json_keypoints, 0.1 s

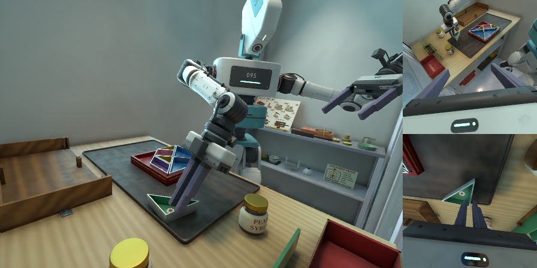R 683 -320 49, 20 -43 -88, 82 56 -9, 15. L 502 200 281, 6 -74 -67, -100 -6 -2, 128. Camera 1070 -329 321, -96 12 -25, 10 99 9
{"right": {"points": [658.8, -268.4, 154.3, 668.6, -329.9, 50.3, 697.1, -310.5, 47.2]}, "left": {"points": [494.9, 289.3, 361.4, 427.8, 196.3, 279.3, 575.5, 204.5, 282.7]}}

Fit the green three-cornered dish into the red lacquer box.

{"right": {"points": [658.2, -267.0, 147.7, 674.0, -324.4, 43.0, 690.4, -313.2, 41.3]}, "left": {"points": [494.5, 289.2, 361.7, 427.6, 196.1, 279.6, 575.4, 204.6, 283.1]}}
